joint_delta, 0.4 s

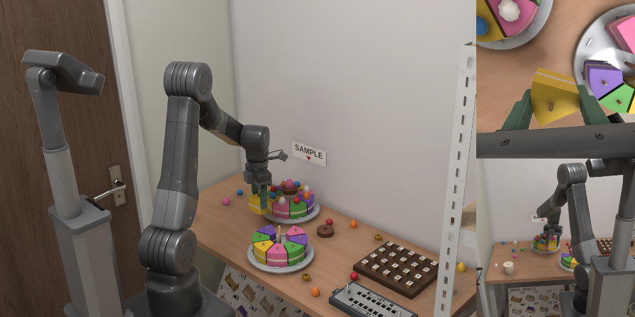R joints -24 33 94 0 54 44, 497 126 126, 0 0 -100, -34 -94 0, 53. Torso joints 493. Base. Camera -555 -1050 999, 58 70 -41, 75 -66 -7

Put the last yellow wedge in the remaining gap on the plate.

R564488519501493607490
